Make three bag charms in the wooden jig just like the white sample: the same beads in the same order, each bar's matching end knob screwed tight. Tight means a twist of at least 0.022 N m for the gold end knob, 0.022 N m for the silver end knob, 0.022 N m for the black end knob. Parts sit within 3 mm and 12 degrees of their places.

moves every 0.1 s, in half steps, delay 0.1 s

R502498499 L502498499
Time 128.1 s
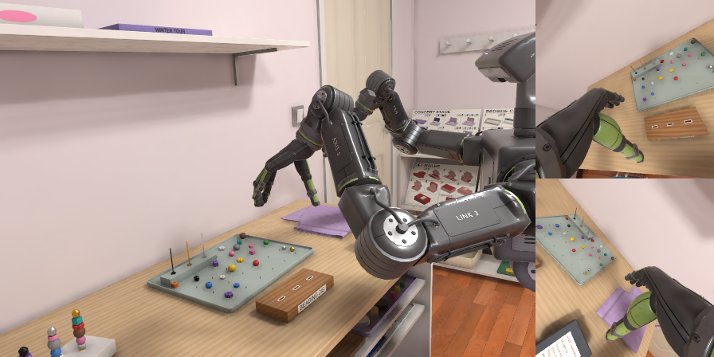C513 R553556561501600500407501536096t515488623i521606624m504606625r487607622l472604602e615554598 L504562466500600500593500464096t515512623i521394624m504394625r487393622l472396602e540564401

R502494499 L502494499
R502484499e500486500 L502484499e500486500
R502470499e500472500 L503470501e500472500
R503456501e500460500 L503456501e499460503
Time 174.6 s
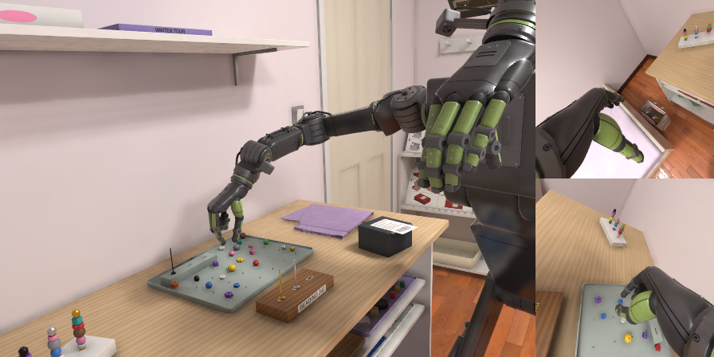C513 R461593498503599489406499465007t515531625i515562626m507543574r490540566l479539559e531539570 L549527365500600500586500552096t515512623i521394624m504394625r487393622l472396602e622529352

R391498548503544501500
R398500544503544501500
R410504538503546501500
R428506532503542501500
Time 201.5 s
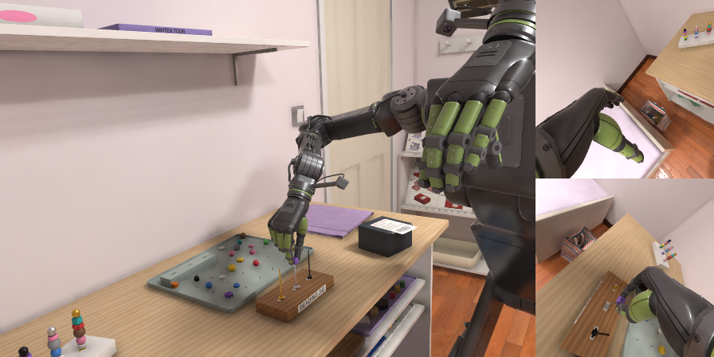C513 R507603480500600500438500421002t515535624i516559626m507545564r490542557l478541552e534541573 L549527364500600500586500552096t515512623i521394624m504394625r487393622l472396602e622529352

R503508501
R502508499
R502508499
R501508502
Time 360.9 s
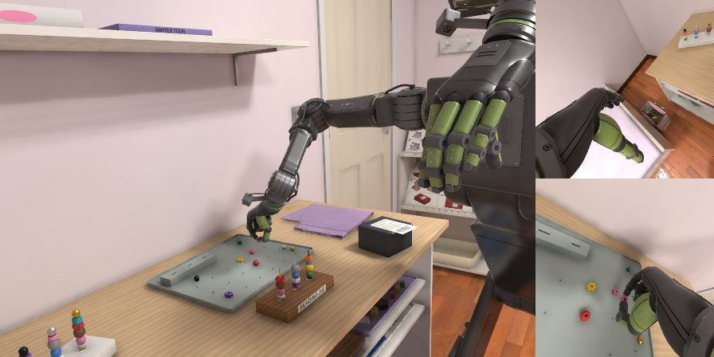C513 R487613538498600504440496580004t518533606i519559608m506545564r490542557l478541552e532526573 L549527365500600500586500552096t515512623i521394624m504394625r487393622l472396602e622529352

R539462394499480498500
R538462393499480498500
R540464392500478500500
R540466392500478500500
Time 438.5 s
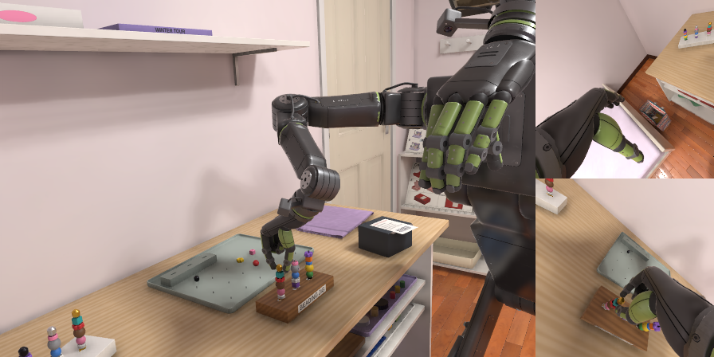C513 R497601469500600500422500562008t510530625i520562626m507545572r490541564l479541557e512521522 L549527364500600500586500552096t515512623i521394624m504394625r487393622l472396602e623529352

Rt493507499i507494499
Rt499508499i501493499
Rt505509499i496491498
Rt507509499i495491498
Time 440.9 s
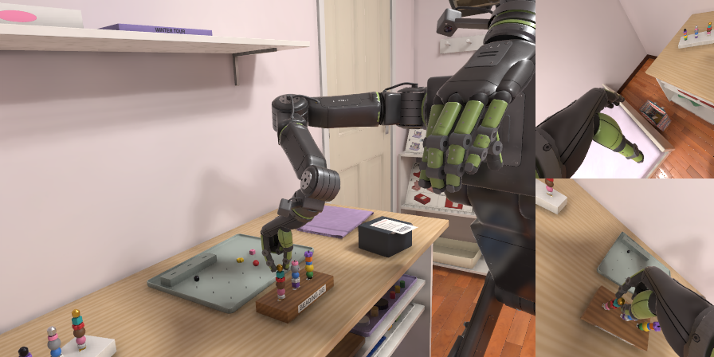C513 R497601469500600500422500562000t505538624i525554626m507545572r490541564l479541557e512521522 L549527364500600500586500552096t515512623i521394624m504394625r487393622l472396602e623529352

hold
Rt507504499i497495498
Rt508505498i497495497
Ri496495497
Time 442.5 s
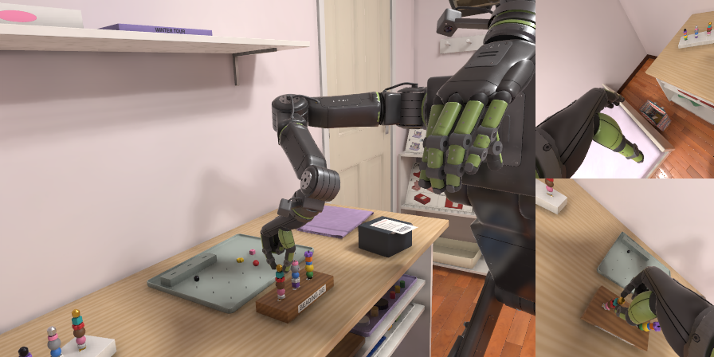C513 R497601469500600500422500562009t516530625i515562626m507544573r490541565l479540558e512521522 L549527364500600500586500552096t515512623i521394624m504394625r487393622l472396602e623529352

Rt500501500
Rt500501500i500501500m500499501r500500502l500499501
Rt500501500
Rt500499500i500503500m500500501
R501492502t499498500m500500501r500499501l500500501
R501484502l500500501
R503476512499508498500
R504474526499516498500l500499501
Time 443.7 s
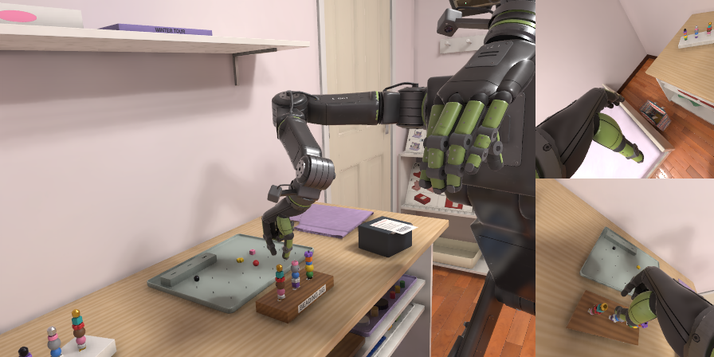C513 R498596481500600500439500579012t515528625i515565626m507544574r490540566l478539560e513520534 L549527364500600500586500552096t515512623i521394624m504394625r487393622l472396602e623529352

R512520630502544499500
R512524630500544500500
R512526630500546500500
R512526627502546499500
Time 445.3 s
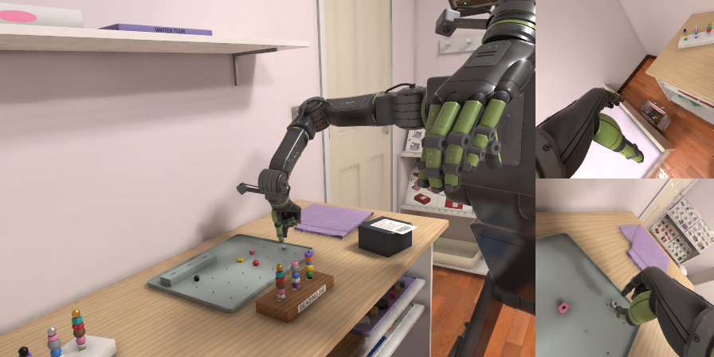C513 R503615553500600500536500593012t515528625i515565626m507544574r490540566l478539560e535526576 L549527365500600500586500552096t515512623i521394624m504394625r487393622l472396602e623529352

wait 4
R503496498
hold
hold
R502510499e489496490
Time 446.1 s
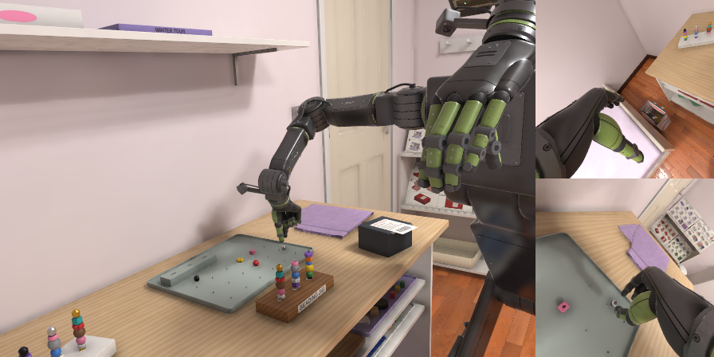C513 R503615552500600500536500593012t515528625i515565626m507544574r490540566l478539560e535526576 L549527365500600500586500552096t515512623i521394624m504394625r487393622l472396602e623529352

R503522501
R500526500
R501528502
R503522501
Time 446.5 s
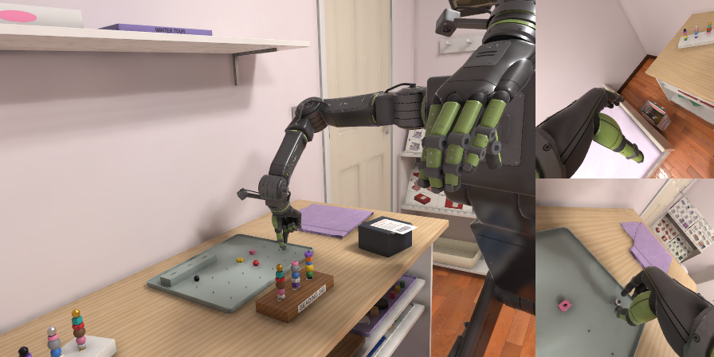C513 R503621552500600500536500593012t515528625i515565626m507544574r490540566l478539560e532527573 L549527365500600500586500552096t515512623i521394624m504394625r487393622l472396602e623529352

R503514501
R502506499500500500500
hold
hold
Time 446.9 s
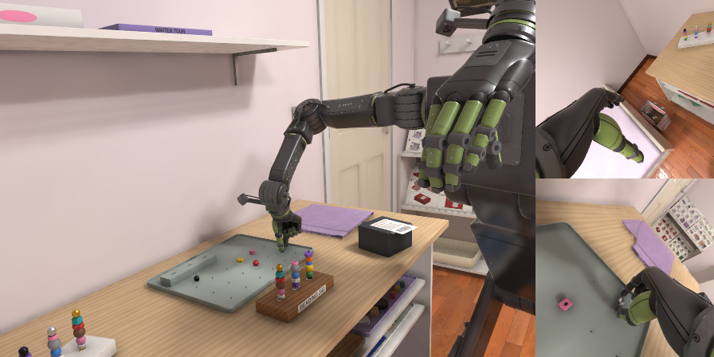C513 R503623552501600501536499593012t515528625i515565626m507544574r490540566l478539560e531528572 L549527365500600500586500552096t515512623i521394624m504394625r487393622l472396602e623529352

hold
Rt500506500i500494500
hold
Rt500506500i500493500
Rt500505500i501492500
Rt500503500i501492499
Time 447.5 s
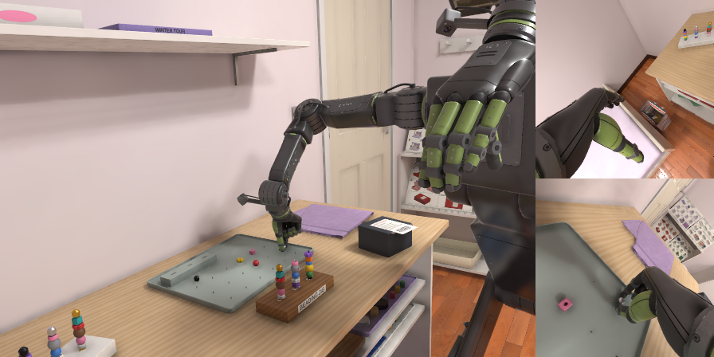C513 R503623553501600501536499593004t515533625i515561627m507544574r490540566l478539560e531528572 L549527365500600500586500552096t515512623i521394624m504394625r487393622l472396602e623529352

Rt500504499i501493498
Rt501508497i502490496m500500497r500500497l501501498
Rt501509497i501492497
Rt501511497i502490497m500500497r500500497l501501497
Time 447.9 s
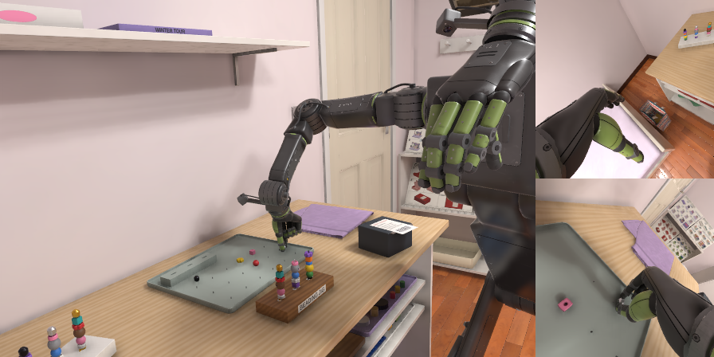C513 R503623553501600501536499593002t515534625i516558626m507544572r490540565l479539559e531528572 L549527365500600500586500552096t515512623i521394624m504394625r487393622l472396602e623529352

Rm500500497r500500497
Rm500500497r500500497l500500498
Rm500500497r500500497l500500498
hold
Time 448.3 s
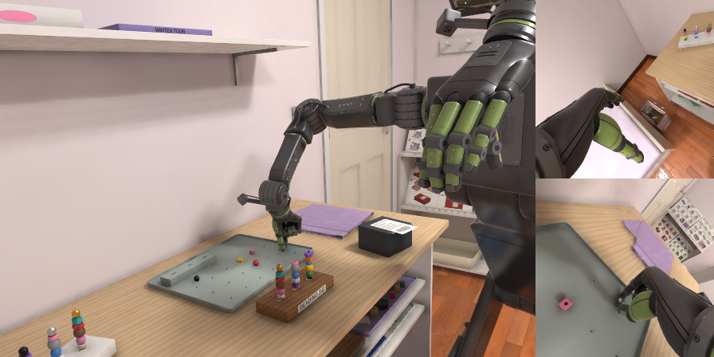C513 R503623552501600501536499593002t515535625i516558626m507544568r490540561l479540555e531528572 L549527364500600500586500552096t515512623i521394624m504394625r487393622l472396602e623529352

R503496501i501489497m500500497r500501498l500501498
R503490501
R501478494500494500500
R501468483500486500500m500500498r500501498l500501498
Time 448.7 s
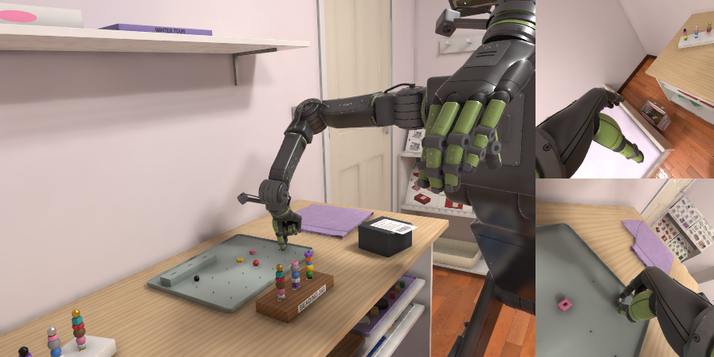C513 R503621552501600500535499594002t515534625i516558627m507544566r490541559l478541554e532527573 L549527365500600500586500552096t515512623i521394624m504394625r487393622l472396602e623529352

R505462466500476500500
R505460445500466500500
R505456423500458500500
R505454404500456500500
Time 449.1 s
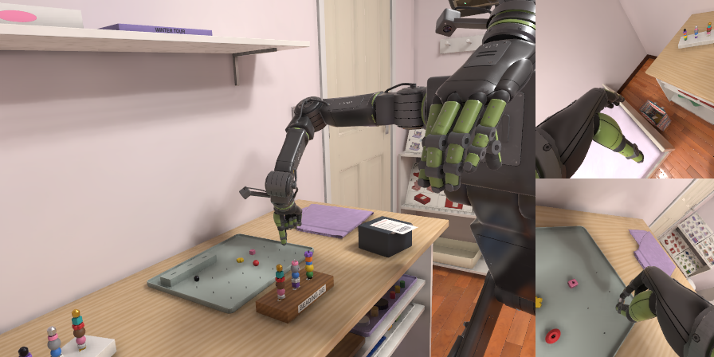C513 R504613541501600500511500599002t515534625i516558627m507544564r490541557l478542552e530526572 L549527365500600500586500552096t515512623i521394624m504394625r487393622l472396602e623529352

R507454396500456500500
R507454391500456500500e455486436
R507456391500456500500e453480430
R507458391500456500500
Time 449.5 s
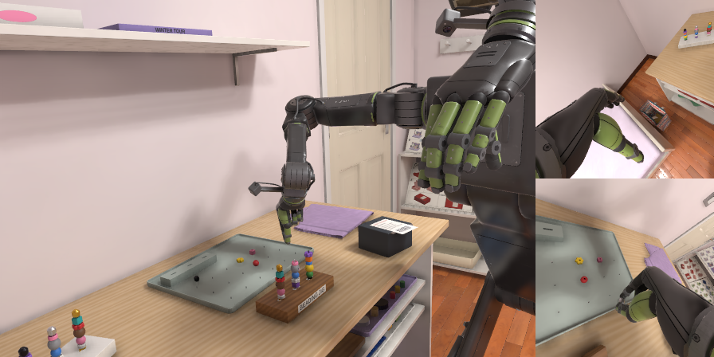C513 R505603518501600501479499598002t515534625i516558627m507544564r490541557l478542552e522523559 L549527364500600500586500552096t515512623i521394624m504394625r487393622l472396602e623529352

R507458391500456500500
R507460391500456500500
R505466397498456501500
R506472409498456501500
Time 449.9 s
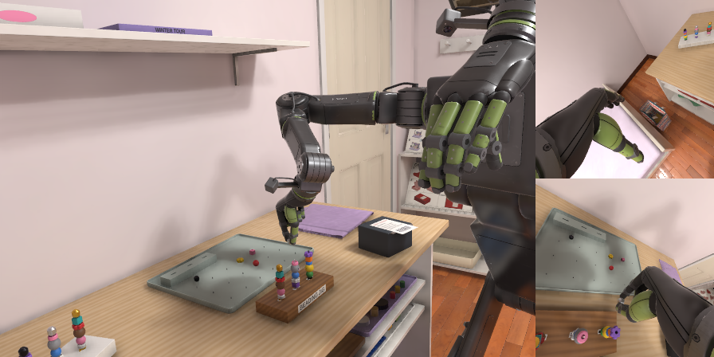C513 R506595495500600501448499585002t515534625i516558627m507544564r490541557l478542552e515520542 L549527364500600500586500552096t515512623i521394624m504394625r487393622l472396602e623529352

R505480426500460500500
R504490443500464500500
R503498460500470500500
R502504477497478499500
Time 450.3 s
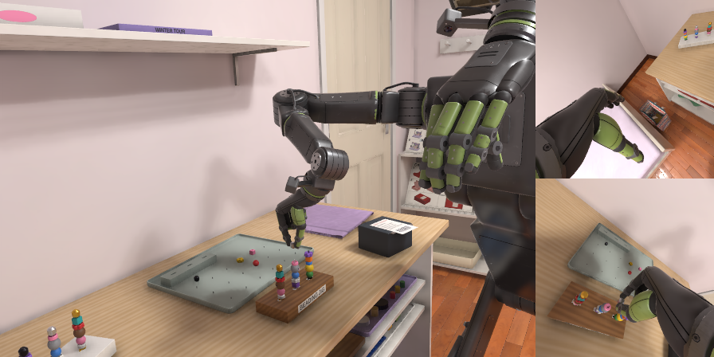C513 R506593481500600502427499568002t515534625i516558627m507544564r490541557l478542552e513518533 L549527364500600500586500552096t515512623i521394624m504394625r487393622l472396602e623529352

R501506490497486499500
R502504499500494500500
hold
hold
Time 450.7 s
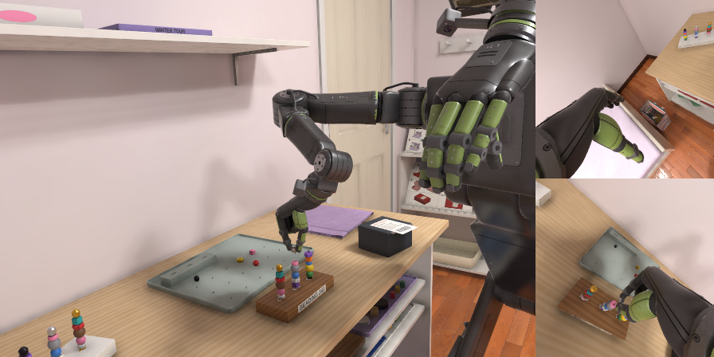C513 R507594480501600501423500563002t515534625i516558627m507544564r490541557l478542552e513518532 L549527364500600500586500552096t515512623i521394624m504394625r487393622l472396602e623529352

hold
hold
hold
R502498503
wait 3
R501502502
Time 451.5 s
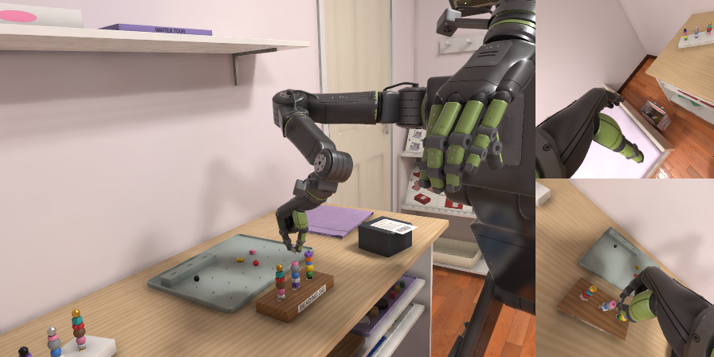C513 R507594480500600501423500563002t515534625i516558627m507544564r490541557l478542552e513518532 L549527364500600500586500552096t515512623i521394624m504394625r487393622l472396602e623529352

R501506502
R501508502
R503508501
R504508502
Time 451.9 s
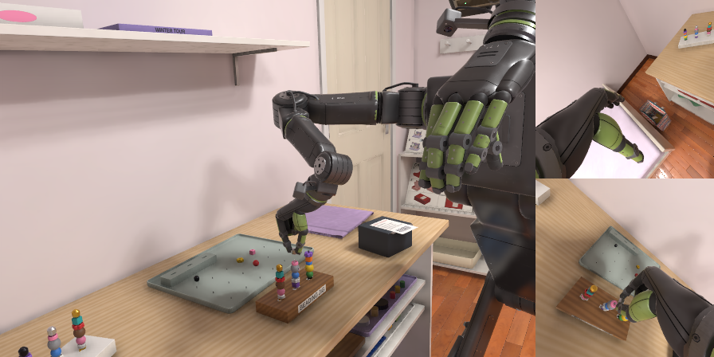C513 R507596480501600501423500563002t515534625i516558627m507544564r490541557l478542552e513519532 L549527364500600500586500552096t515512623i521394624m504394625r487393622l472396602e623529352

R502508503
R501508502
R501508502
R503508501e499500491
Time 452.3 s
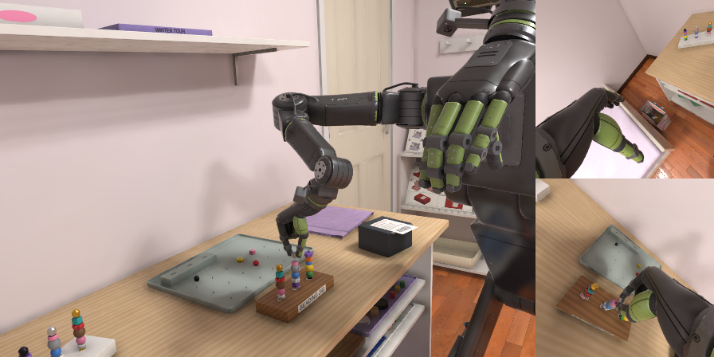C513 R507598480500600501423500563002t515534625i516558627m507544564r490541557l478542552e513520532 L549527364500600500586500552096t515512623i521394624m504394625r487393622l472396602e623529352

R503510501
hold
R501504502
R501498502
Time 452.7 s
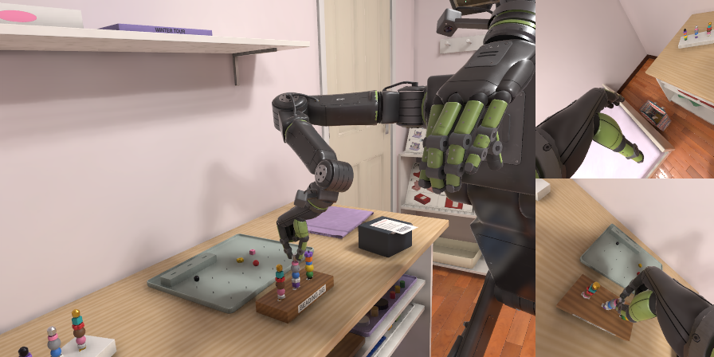C513 R507600480500600501423499563002t515534625i516558627m507544564r490541557l478542552e512520531 L549527364500600500586500552096t515512623i521394624m504394625r487393622l472396602e623528352

L501496502
hold
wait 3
Rt501504499i501496499m500500501r500500501l500500501
Rt500496500i500504500m500500502r500500502
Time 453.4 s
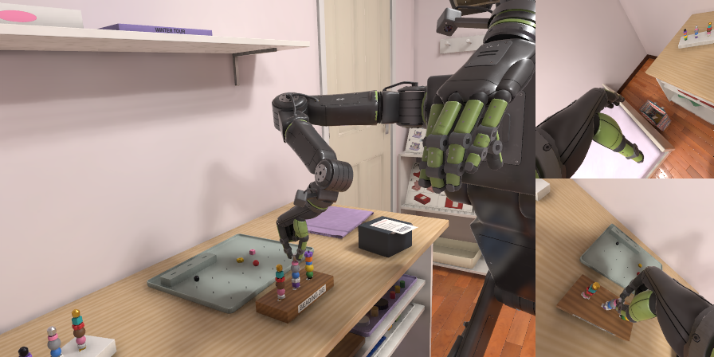C513 R507600480500600501423500563002t515534625i516558627m507544564r490541557l478542552e512520531 L549527364500600500586500552096t515512623i521394624m504394625r487393622l472396602e623528352

Rt499495500i501505500m500500503r500499503l500499502
Rt495497500i505503500m500500503l501499502
Rt491501500i509499500r500500502
Rt489505500i510496500m500500502r500500502l500500502
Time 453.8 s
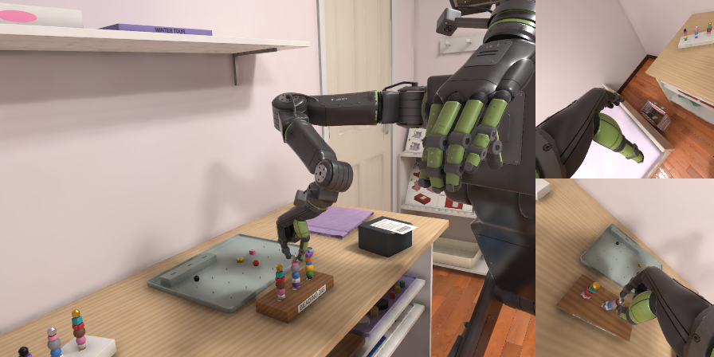C513 R507600480501600501423500563008t511530625i521562627m507544568r490541560l479541554e512520531 L549527364500600500586500552096t515512623i521394624m504394625r487393622l472396602e623528352

Rt492507500i507494500
Rt498507500i501494500m500500502
Rt505508499i497492498r500500501
Rt508509499i495490498l501500501
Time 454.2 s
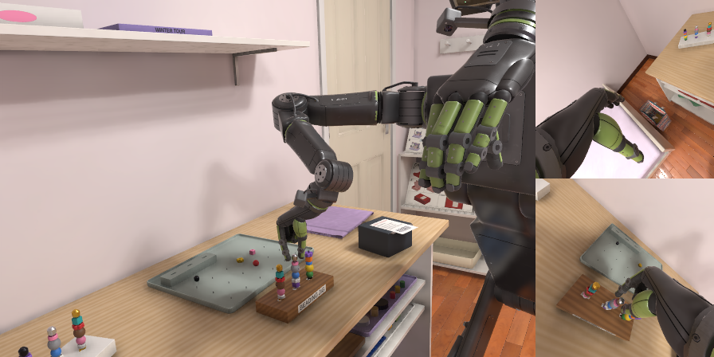C513 R507600480501600501423500563000t505538625i526555627m507544570r490541562l478541556e512520531 L549527364500600500586500552096t515512623i521394624m504394625r487393622l472396602e623528352

Rt508505499i496494498r500500501
Rm500500501
Rt507504499i497495498r500500501
Rt507505499i496494498
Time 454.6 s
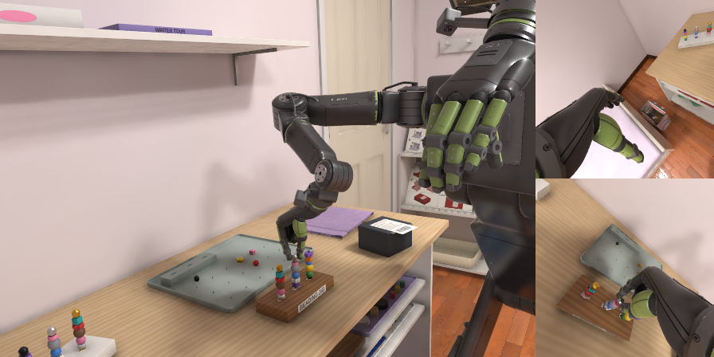C513 R507600480500600501423500563000t508537625i523556627m507544571r490541563l479541557e512520531 L549527364500600500586500552096t515512623i521394624m504394625r487393622l472396602e623528352

Rt507506498
Rt508507498i496493498
Rt508507497i497493497
Ri497492497
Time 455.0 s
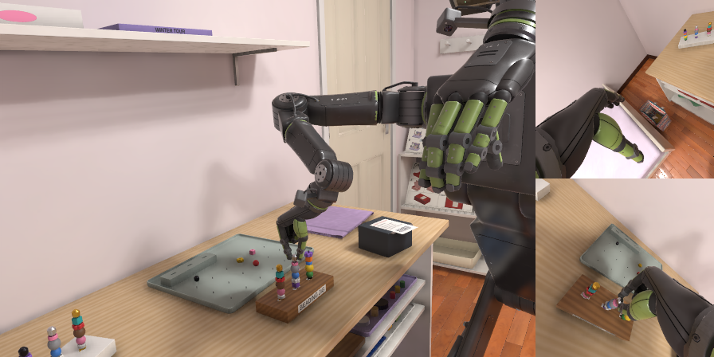C513 R507600480500600501423500563001t513535625i518558627m507544571r490541563l479541557e512520531 L549527364500600500586500552096t515512623i521394624m504394625r487393622l472396602e623528352

Rt506509497
Rt502500500i499501500
Rt501496500i500504500
Rt500495500i500505500
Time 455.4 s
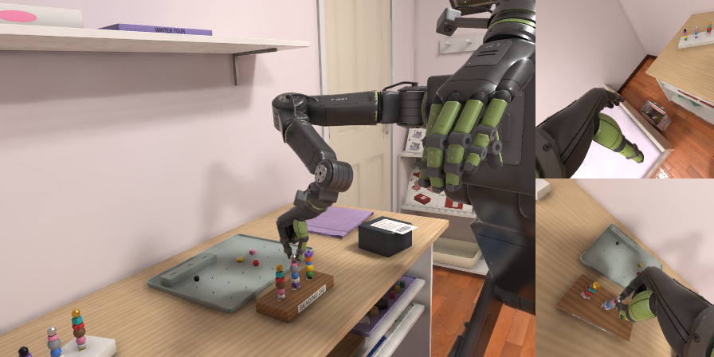C513 R507600480500600501423500563004t516533625i516559627m507544571r490541563l479541557e512520531 L549527364500600500586500552096t515512623i521394624m504394625r487393622l472396602e623528352

Rt497497500i502503500
Rt492500500i507501500
Rt488504500i510497500
Rt489506500i510495500
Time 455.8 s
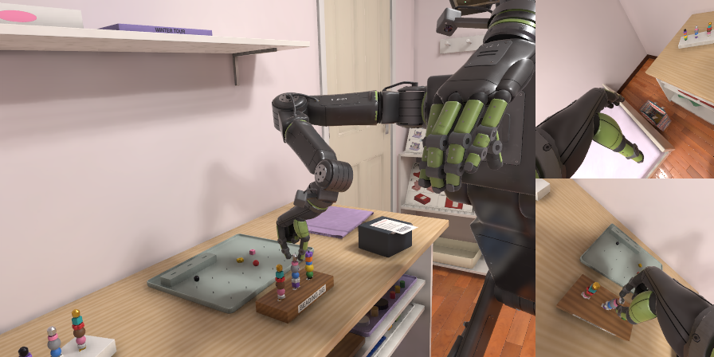C513 R507600480500600501423500563007t509531625i522561627m507544571r490541563l479541557e512520531 L549527364500600500586500552096t515512623i521394624m504394625r487393622l472396602e623528352

Rt495507500i505494500
Rt502508499i499492499
Rt507509499i495490498
Rt508506499i495493498
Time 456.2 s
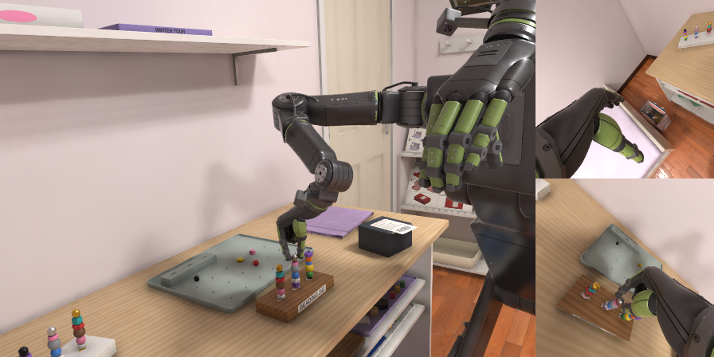C513 R507600480500600501423500563000t505539625i526554627m507544571r490541563l479541557e512520531 L549527364500600500586500552096t515512623i521394624m504394625r487393622l472396602e623528352

hold
Rt507504499i497495498
Rt508506499i497497499
Rt509507498
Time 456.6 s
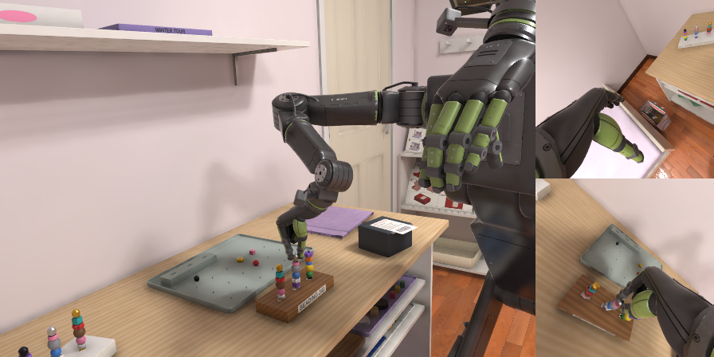C513 R507600480500600501423500563000t506536625i522553626m507544571r490541563l479541557e512520531 L549527364500600500586500552096t515512623i521394624m504394625r487393622l472396602e623528352

Rt510508498i497497498
Rt510508498i496496498
Rt510509498
Rt509510497
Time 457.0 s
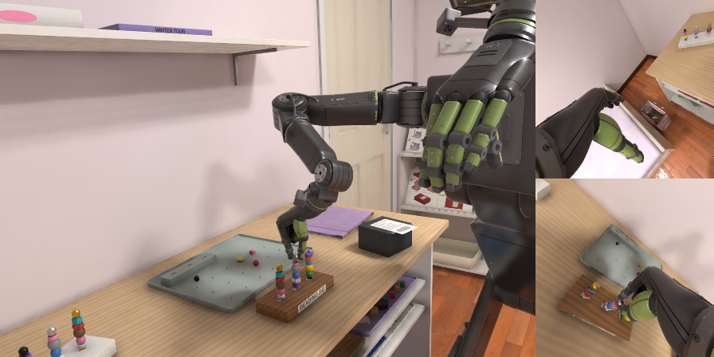C513 R507600480500600501423500563003t511532626i518554626m507544571r490541563l479541557e512520531 L549527364500600500586500552096t515512623i521394624m504394625r487393622l472396602e623528352

Rt505503499i498504500
Rt502501499i498506501
Rt501499499i498508500
Rt500499499i500507500
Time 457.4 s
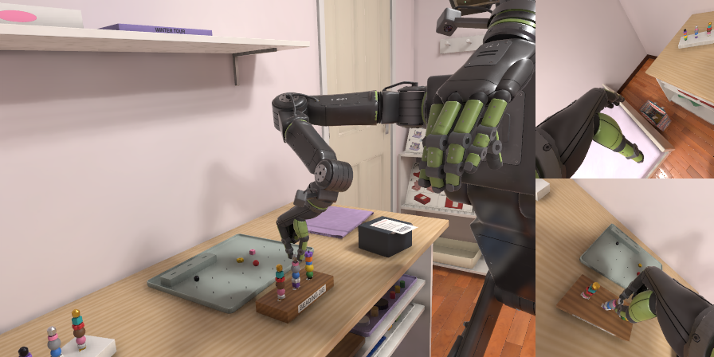C513 R507600480501600501423500563006t515531625i515559627m507544571r490541563l479541557e512520531 L549527364500600500586500552096t515512623i521394624m504394625r487393622l472396602e623528352

Rt495499499i505504499
Rt490502500i510499500
Rt488505500i511495500
Rt493507500i507494500
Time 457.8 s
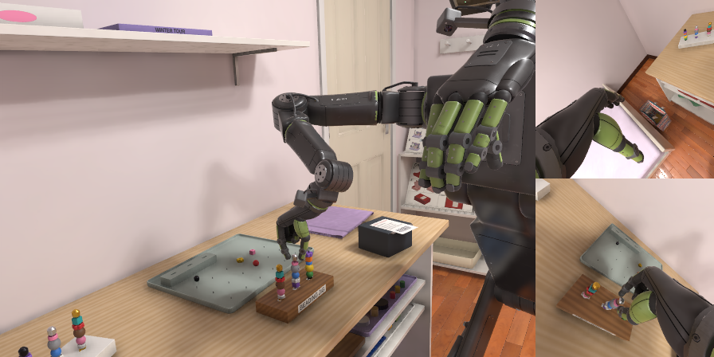C513 R507600480500600501423500563005t506532625i525560627m507544571r490541563l479541557e512520531 L549527364500600500586500552096t515512623i521394624m504394625r487393622l472396602e623528352

Rt499508500i500493499
Rt505509499i496491498
Rt507509499i495491498
Rt508505500i497494499
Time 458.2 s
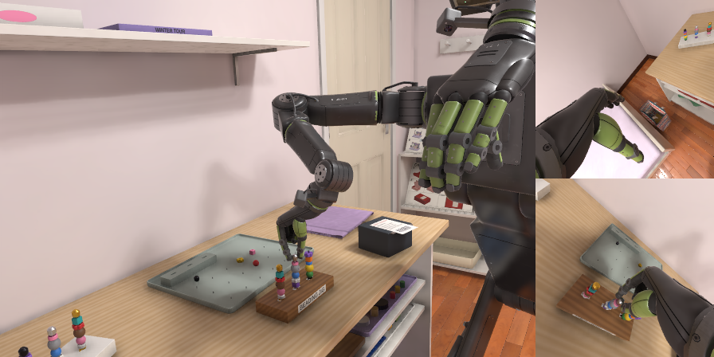C513 R507600480500600501423500563000t505539625i525554627m507544571r490541563l479541557e512520531 L549527364500600500586500552096t515512623i521394624m504394625r487393622l472396602e623528352

Ri497495498
Rt508504499i497495498
Rt508505498i496495498
Rt509507498i496496498
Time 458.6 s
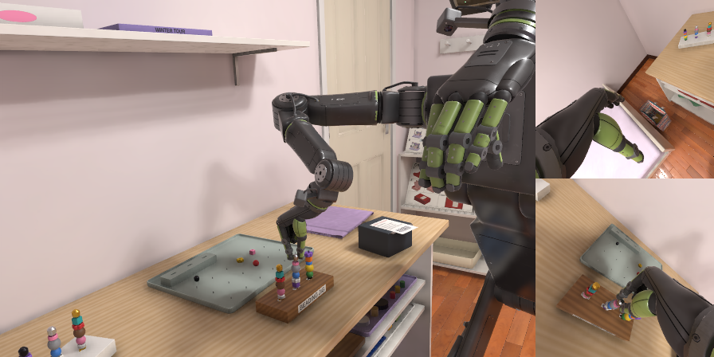C513 R507600480500600501423500563000t506535625i522553626m507544571r490541563l479541557e512520531 L549527364500600500586500552096t515512623i521394624m504394625r487393622l472396602e623528352

Rt510508497i496496498
Rt510510497i497496498
Rt509511497
Rt508512497
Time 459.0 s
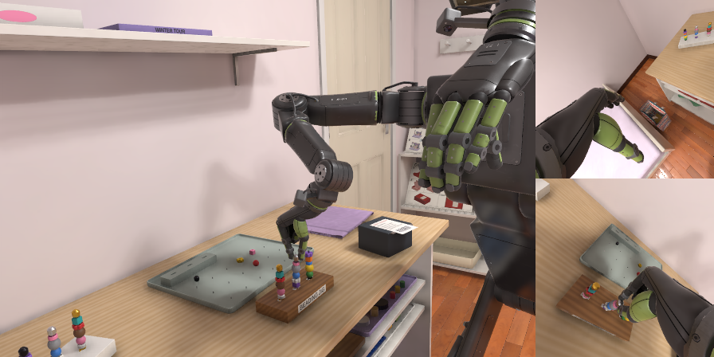C513 R507600480500600501423500563003t512531625i517554626m507544571r490541563l479541557e512520531 L549527364500600500586500552096t515512623i521394624m504394625r487393622l472396602e623528352

Rt504502499i498506500
Rt503499499i498508500
Ri499508500
Rt497499500i503505500
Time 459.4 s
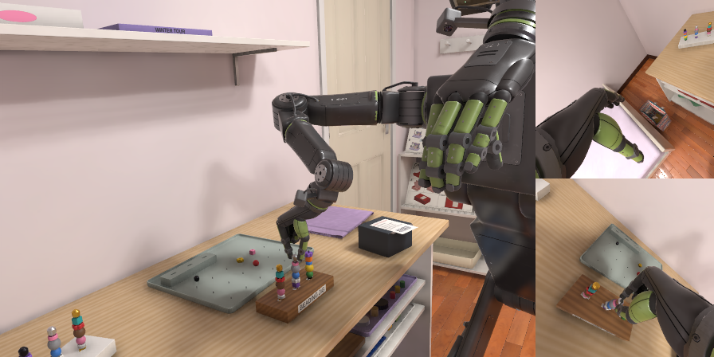C513 R507600480501600501423500563006t515531625i515560627m507544571r490541563l479541557e512520531 L549527364500600500586500552096t515512623i521394624m504394625r487393622l472396602e623528352

Rt492501500i508501500
Rt488504500i510497500
Rt490506500i509495500
Rt496507500i503494500
